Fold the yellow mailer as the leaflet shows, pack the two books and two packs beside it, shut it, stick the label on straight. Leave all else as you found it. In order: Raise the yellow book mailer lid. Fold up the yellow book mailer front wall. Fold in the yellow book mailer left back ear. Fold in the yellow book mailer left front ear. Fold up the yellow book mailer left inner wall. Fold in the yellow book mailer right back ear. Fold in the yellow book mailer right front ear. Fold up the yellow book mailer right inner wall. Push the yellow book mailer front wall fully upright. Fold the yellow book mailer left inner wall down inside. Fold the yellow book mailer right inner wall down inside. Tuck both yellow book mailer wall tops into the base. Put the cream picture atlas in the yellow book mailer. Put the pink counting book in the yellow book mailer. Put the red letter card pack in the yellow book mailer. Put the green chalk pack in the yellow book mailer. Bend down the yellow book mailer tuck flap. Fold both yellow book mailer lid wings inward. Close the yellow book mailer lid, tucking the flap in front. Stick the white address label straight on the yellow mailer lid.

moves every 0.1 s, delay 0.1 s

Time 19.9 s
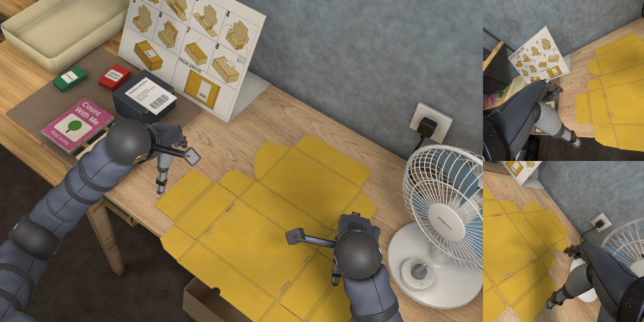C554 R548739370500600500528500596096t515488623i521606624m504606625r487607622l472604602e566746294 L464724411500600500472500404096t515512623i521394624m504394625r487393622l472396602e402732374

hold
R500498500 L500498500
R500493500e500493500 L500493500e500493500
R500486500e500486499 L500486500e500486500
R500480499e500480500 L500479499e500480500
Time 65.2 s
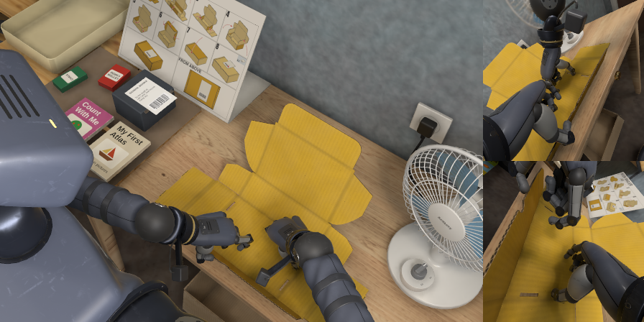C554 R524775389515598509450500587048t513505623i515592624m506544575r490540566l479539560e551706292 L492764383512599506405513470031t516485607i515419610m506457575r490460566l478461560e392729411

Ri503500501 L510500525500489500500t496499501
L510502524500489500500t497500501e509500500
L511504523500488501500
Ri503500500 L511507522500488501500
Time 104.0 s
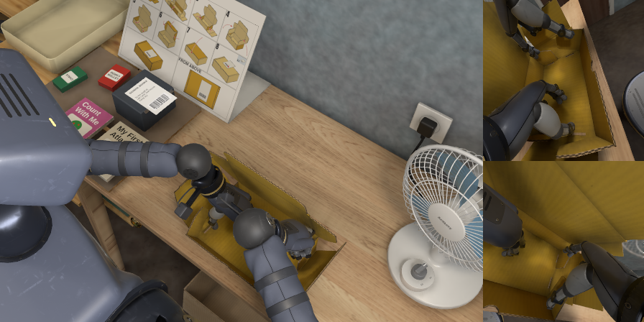C554 R522759378500599486575509565096t515488623i524606624m506605626r490540566l479539559e534725295 L493774402486599502406487532050t515486624i523420626m506422625r490460566l478461560e400724418

L501510505490510509500i503493500
L501510505490510509500i503494500
R501512500 L500510504491510509500m500497502
L500509505491509509500i501496500m500496502
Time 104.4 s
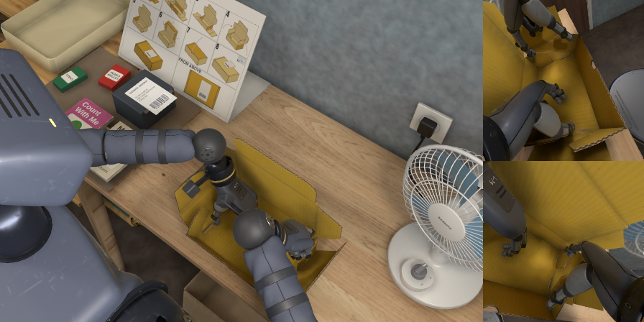C554 R522759378500599486575509565096t515488623i524606624m506605626r490540566l479539559e534725295 L494774403477597490413484547050t515486624i524417626m506423623r490460566l478461560e407721420

R501512499m502504500 L499509504492508508500i500499500m500495503
L498509501499501504500i499505500m500494504
Rm502505500 L496509498506494500500i499506500m500493504
L494509497509492497500m500492504
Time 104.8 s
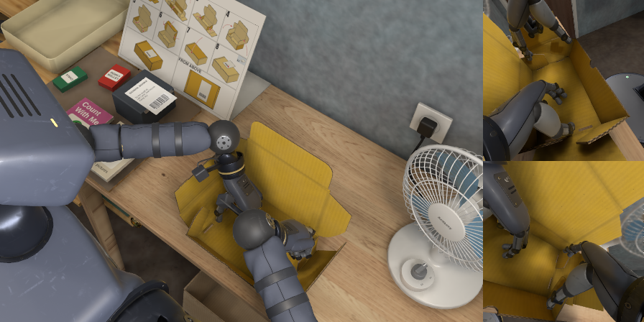C554 R522759378500599487575509565096t515488623i524606624m506605625r490540566l479539559e533725295 L494774404470594485419483555051t515486624i525416626m506424623r490460566l478461560e413720420

Rm503506501 L494510497510491496500i499503499m500491504
R501510499 L495511496510491497500i499501500m500491504
L496511496509491497500m500491504
L496511497509491497500m500490504
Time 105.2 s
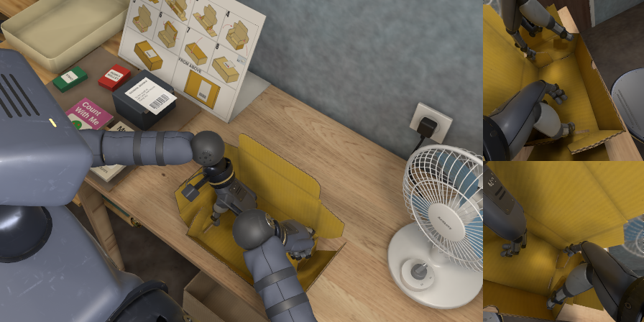C554 R522759378500599486575509565096t515488623i524606624m506606625r490540566l479539559e534725295 L493774403480598495410484542049t515486624i524421625m506423624r490460566l478461560e404722420

L496511497509492497500i500499500
L497511499505495500500m501490503
L498511501501498502500m501490503
hold
